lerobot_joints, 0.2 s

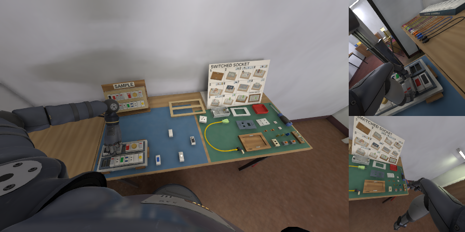R joints 88 112 -69 129 -97 73 -146, 360 -470 352, 0 0 -100, 97 -25 0, 96, tips 15 -12 123, 21 106 124, 4 106 125, -13 107 122, -28 104 102. L joints 56 71 -87 101 103 -96 -128, 284 386 60, -15 9 -98, 92 38 -11, 40, tips 14 -19 124, 23 -74 125, 6 -75 125, -10 -43 57, -22 -41 52. Torso joints 752. Base. Camera 122 17 655, 59 14 -80, 23 -97 0
{"right_j1.pos": 88.2, "right_j2.pos": 111.6, "right_j3.pos": -68.7, "right_j4.pos": 128.9, "right_j5.pos": -97.1, "right_j6.pos": 73.5, "right_j7.pos": -146.3, "right_grip.pos": 100, "right_thumb_x.pos": 14.9, "right_thumb_y.pos": -12.0, "right_thumb_z.pos": 123.1, "right_index_x.pos": 21.1, "right_index_y.pos": 105.6, "right_index_z.pos": 124.2, "right_middle_x.pos": 4.0, "right_middle_y.pos": 106.3, "right_middle_z.pos": 125.3, "right_ring_x.pos": -12.5, "right_ring_y.pos": 106.7, "right_ring_z.pos": 121.6, "right_little_x.pos": -28.1, "right_little_y.pos": 104.4, "right_little_z.pos": 102.2, "left_j1.pos": 55.7, "left_j2.pos": 71.0, "left_j3.pos": -86.9, "left_j4.pos": 100.5, "left_j5.pos": 103.1, "left_j6.pos": -95.8, "left_j7.pos": -127.5, "left_grip.pos": 42, "left_thumb_x.pos": 14.5, "left_thumb_y.pos": -18.7, "left_thumb_z.pos": 124.3, "left_index_x.pos": 23.5, "left_index_y.pos": -73.7, "left_index_z.pos": 125.2, "left_middle_x.pos": 6.3, "left_middle_y.pos": -74.6, "left_middle_z.pos": 124.9, "left_ring_x.pos": -9.7, "left_ring_y.pos": -42.6, "left_ring_z.pos": 57.2, "left_little_x.pos": -21.7, "left_little_y.pos": -40.9, "left_little_z.pos": 52.3, "t1.pos": 752.3, "forward.pos": 0.0, "left.pos": 0.0, "turn_left.pos": 0.0}

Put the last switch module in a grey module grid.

{"right_j1.pos": 88.2, "right_j2.pos": 111.7, "right_j3.pos": -68.7, "right_j4.pos": 129.0, "right_j5.pos": -97.1, "right_j6.pos": 73.5, "right_j7.pos": -146.3, "right_grip.pos": 100, "right_thumb_x.pos": 14.9, "right_thumb_y.pos": -12.0, "right_thumb_z.pos": 123.1, "right_index_x.pos": 21.1, "right_index_y.pos": 105.6, "right_index_z.pos": 124.3, "right_middle_x.pos": 3.9, "right_middle_y.pos": 106.3, "right_middle_z.pos": 125.3, "right_ring_x.pos": -12.6, "right_ring_y.pos": 106.7, "right_ring_z.pos": 121.6, "right_little_x.pos": -28.2, "right_little_y.pos": 104.3, "right_little_z.pos": 102.2, "left_j1.pos": 54.1, "left_j2.pos": 75.4, "left_j3.pos": -85.8, "left_j4.pos": 103.3, "left_j5.pos": 103.4, "left_j6.pos": -90.1, "left_j7.pos": -133.0, "left_grip.pos": 27, "left_thumb_x.pos": 15.1, "left_thumb_y.pos": -26.7, "left_thumb_z.pos": 123.4, "left_index_x.pos": 23.0, "left_index_y.pos": -69.4, "left_index_z.pos": 124.6, "left_middle_x.pos": 6.2, "left_middle_y.pos": -70.8, "left_middle_z.pos": 124.1, "left_ring_x.pos": -9.8, "left_ring_y.pos": -42.8, "left_ring_z.pos": 57.1, "left_little_x.pos": -21.4, "left_little_y.pos": -41.0, "left_little_z.pos": 52.2, "t1.pos": 752.3, "forward.pos": 0.0, "left.pos": 0.0, "turn_left.pos": 0.0}
